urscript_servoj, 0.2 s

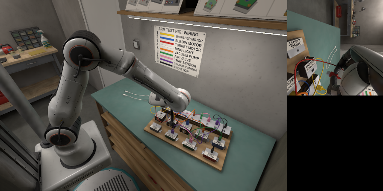R joints 22 24 111 33 89 139, 595 22 144, 62 41 -67, -55 83 -1, 1, tips 28 50 155, 26 81 156, 9 64 89, -14 61 79, -31 59 72. Torso joints 579. Base. Camera 162 -526 731, 39 70 -60, 85 -53 -7
servoj([0.3815, 0.4110, 1.9362, 0.5731, 1.5476, 2.4247])
rq_move(253)
set_thumb([0.028, 0.050, 0.155])
set_index([0.026, 0.081, 0.156])
set_middle([0.009, 0.064, 0.089])
set_ring([-0.014, 0.061, 0.079])
set_little([-0.031, 0.059, 0.072])
set_torso([0.579])
set_base([0.000, 0.000, 0.0000])

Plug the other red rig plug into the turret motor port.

servoj([0.4242, 0.3919, 2.0859, 0.8047, 1.4653, 2.2571])
rq_move(255)
set_thumb([0.031, 0.071, 0.144])
set_index([0.029, 0.063, 0.146])
set_little([-0.030, 0.059, 0.072])
set_base([0.000, 0.000, -0.0001])
